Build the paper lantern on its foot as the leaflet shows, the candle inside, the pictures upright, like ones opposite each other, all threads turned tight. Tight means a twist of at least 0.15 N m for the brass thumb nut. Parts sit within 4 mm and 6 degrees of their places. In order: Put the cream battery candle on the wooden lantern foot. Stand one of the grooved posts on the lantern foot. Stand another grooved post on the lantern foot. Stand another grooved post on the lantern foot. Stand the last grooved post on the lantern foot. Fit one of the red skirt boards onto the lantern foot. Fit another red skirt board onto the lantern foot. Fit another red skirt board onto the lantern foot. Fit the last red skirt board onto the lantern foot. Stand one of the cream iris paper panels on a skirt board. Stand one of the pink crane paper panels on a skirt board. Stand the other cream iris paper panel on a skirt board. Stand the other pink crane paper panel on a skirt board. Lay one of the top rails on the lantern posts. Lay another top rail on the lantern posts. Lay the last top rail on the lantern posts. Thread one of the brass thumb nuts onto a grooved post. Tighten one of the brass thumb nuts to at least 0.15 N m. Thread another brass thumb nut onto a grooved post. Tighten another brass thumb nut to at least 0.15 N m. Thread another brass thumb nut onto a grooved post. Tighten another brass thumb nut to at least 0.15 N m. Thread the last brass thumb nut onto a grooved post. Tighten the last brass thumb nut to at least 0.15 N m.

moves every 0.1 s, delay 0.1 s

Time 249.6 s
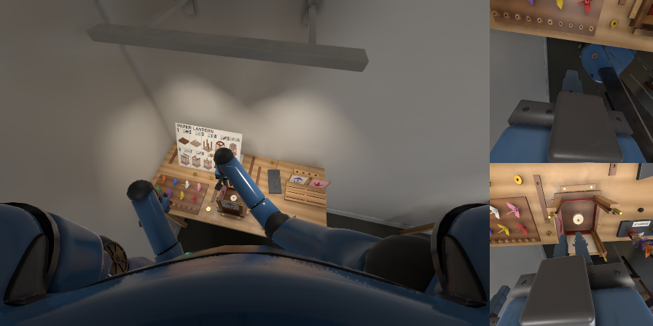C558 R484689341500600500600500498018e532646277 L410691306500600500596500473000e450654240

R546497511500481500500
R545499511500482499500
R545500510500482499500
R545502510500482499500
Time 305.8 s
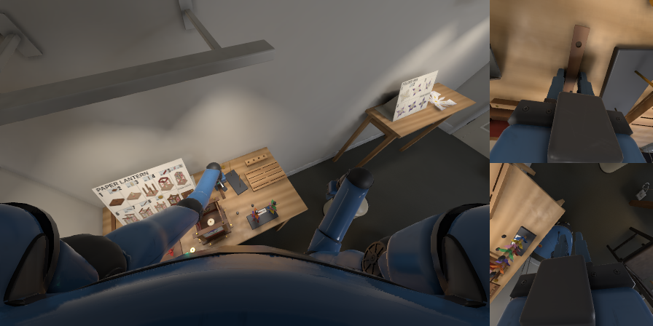C558 R598681318506599509598496478018e556654250 L459744357500600500590500544029e451642290

hold
hold
hold
hold
L500491500
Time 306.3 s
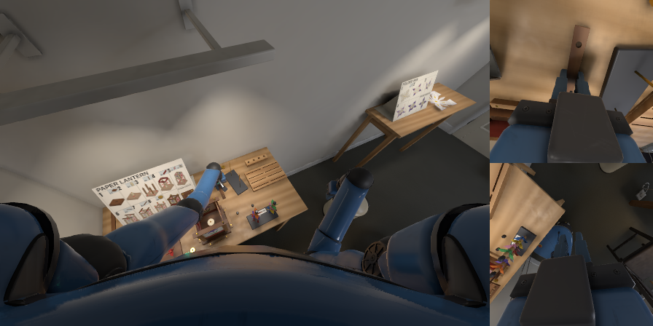C558 R598681318506599509598496478018e556654250 L459744357500600500590500544019e451642290

L500482500
L500476499
L500473499
L500477500
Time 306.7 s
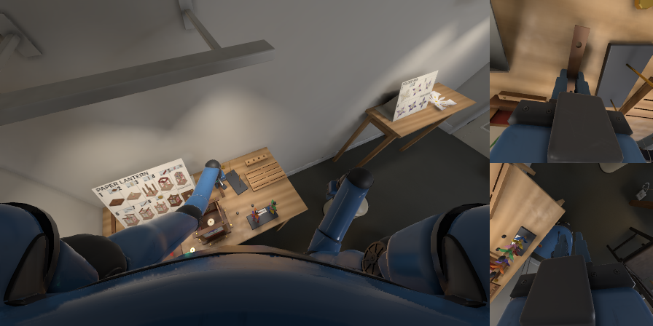C558 R598681318506599509598496478018e556654250 L459734357500600500590500544019e450646283

L500485500
L500491500
L500495500
L500497501
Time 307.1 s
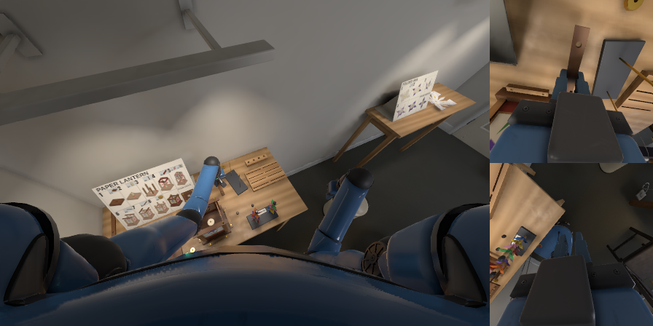C558 R598681318506599509598496478018e556654250 L459729357500600500590500544019e450647281

L500498500
L500498500
hold
hold
L504491494
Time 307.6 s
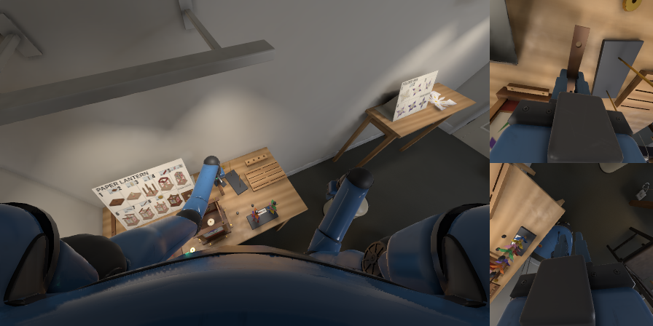C558 R598681318506599509598496478018e556654250 L459729357500600500590500544019e450647282

L510481487
L516472480
L520464474500501500500
L520459470
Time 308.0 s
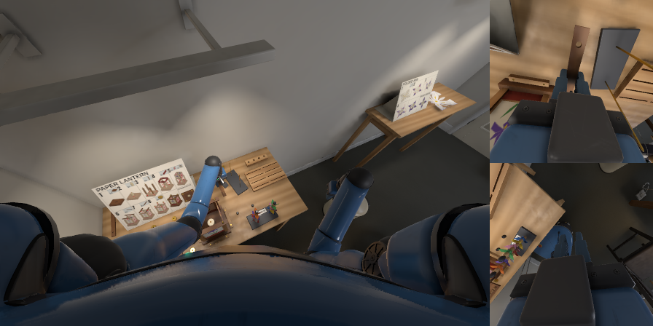C558 R598681318506599509598496478018e556654250 L465719351500600500590500543019e451650271

L518458469
L516458469
L512458468
L508460465
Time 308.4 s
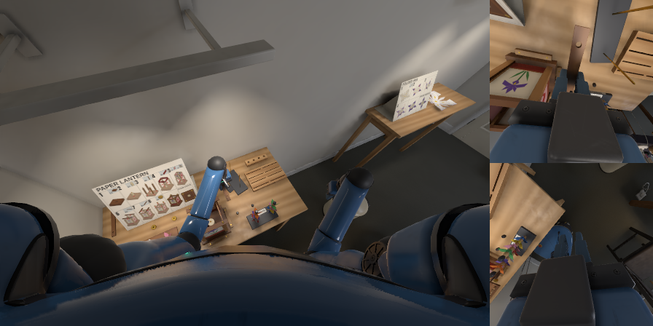C558 R598681318506599509598497478018e556654250 L472700338500600501590500543019e450653260

L504463462501500500500
L497471457504500499500
L491480453506500498500
L488491454503500499500
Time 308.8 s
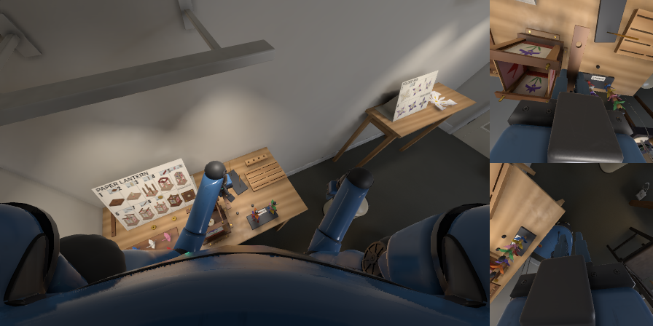C558 R598681318506599509598497478018e556654250 L472686320501600505590497543019e445654243

L487500461499500500500
L491508477495500502500
L497512492494500502500
L500510500495500502500
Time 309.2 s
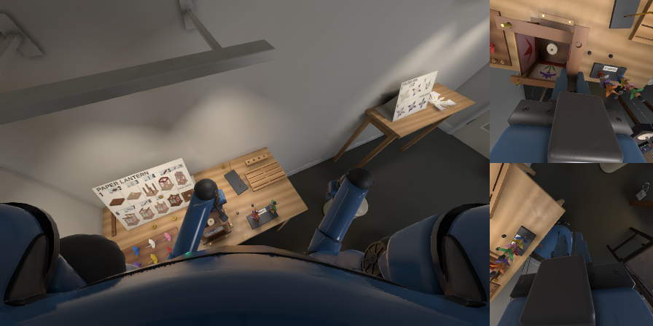C557 R598681319506599509598496478018e557654251 L468687307500600503590498543019e442653235

L501506501
L500503500
L499502499
hold
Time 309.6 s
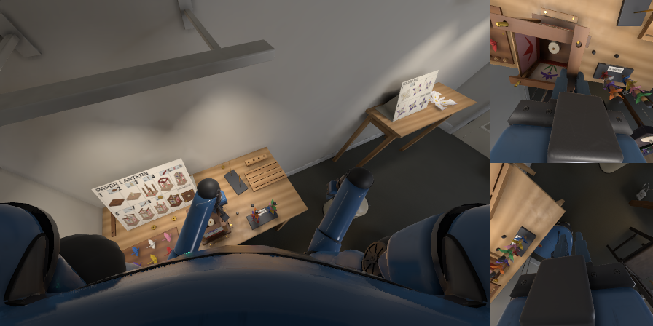C558 R598681318506599509598497478018e556654250 L468689306499600500590501543019e441653234

hold
hold
hold
hold
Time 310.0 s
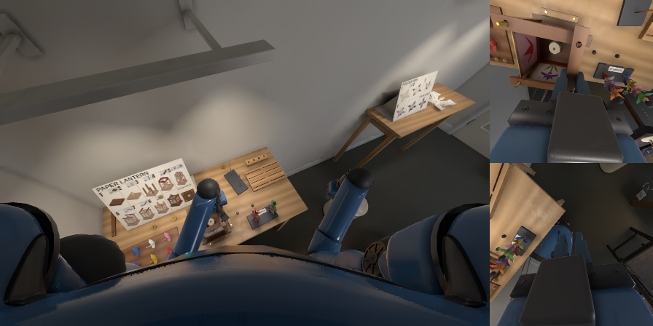C558 R598681318506599509598496478018e556654250 L468689307499600500590501543019e442653235

hold
L501499500
hold
hold
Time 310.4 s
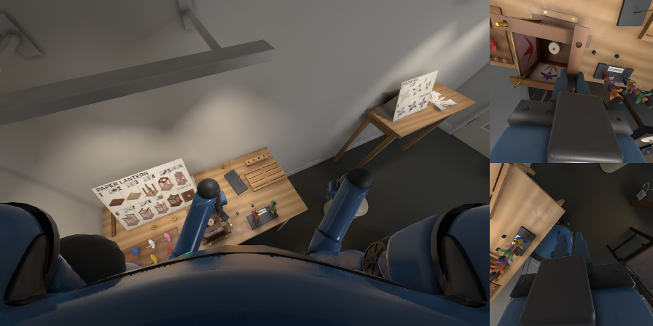C558 R598681318506599509598496478018e556654250 L469689307499600500590501543019e442653235

hold
L500502500499501500500
L500503500498501500500
L500505500
L499507500
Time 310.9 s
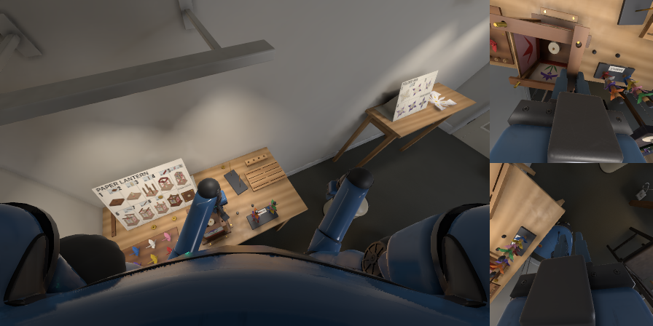C558 R598681318506599509598496478018e556654250 L469690307499600498591501542019e442653236

L499509500
L500509500
L500509500
L500507500500500500510
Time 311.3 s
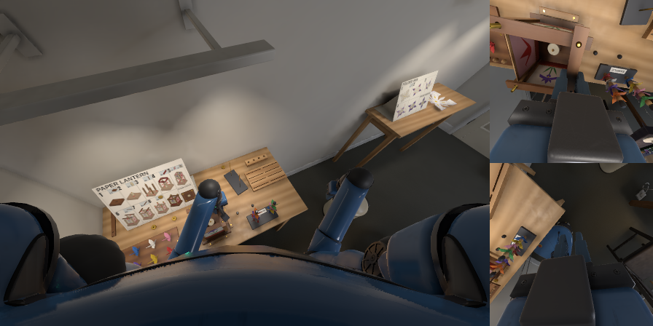C558 R598681318506599509598496478018e556654250 L468694307499600498591502542019e442653235

L500504500
hold
hold
hold
